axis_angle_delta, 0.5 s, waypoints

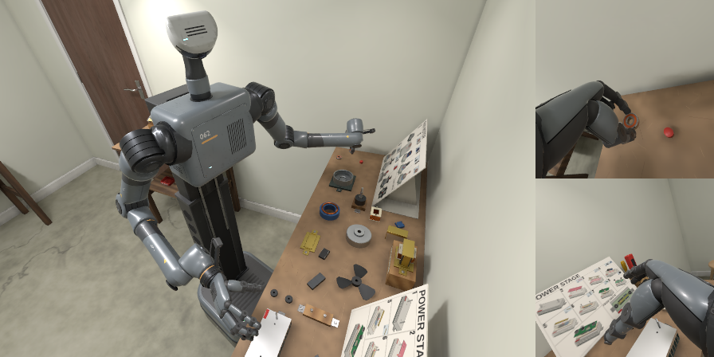R 463 -240 210, 77 50 -39, 61 -76 22, 96, tips 17 -13 122, 29 106 123, 6 107 125, -18 107 121. L 202 758 77, 7 7 -99, 72 -69 0, 16, tips 17 -23 124, 25 -67 125, 6 -44 68, -13 -41 60. Base. Camera 746 -434 897, -56 55 -62, 74 67 -7

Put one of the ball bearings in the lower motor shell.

right position: 0.0 0.0 0.0; index: 0.0 0.0 0.0; ring: 0.0 0.0 0.0
left position: 3.6 -11.7 1.6; rotation: -0.04 -0.02 -1.00 20.4; gripper: 0.0; thumb: 0.1 -0.8 -0.2; index: 0.0 0.8 -0.2; middle: 0.0 0.0 -0.2; ring: 0.0 0.0 -0.1
base: 0.0 0.0 0.0
